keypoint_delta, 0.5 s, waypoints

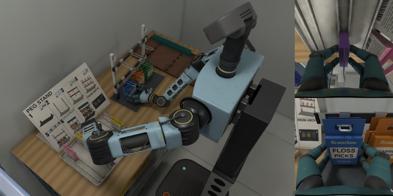R -90 1164 1003, -83 19 53, 53 -1 85, 75, tips 19 -46 131, 19 46 131, -19 46 131, -19 -46 131. L -204 1161 575, 21 97 -14, 59 -1 81, 17, tips 19 17 130, 19 -16 131, -19 -17 131, -19 16 131. Base. Camera 2015, 0 77 63, 100 0 0

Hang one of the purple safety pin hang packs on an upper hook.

R575487464495506455472510477t500500500i500500500m500500500r500499500 L500500500491500488508500512t500495498i500510496m500510496r500490496
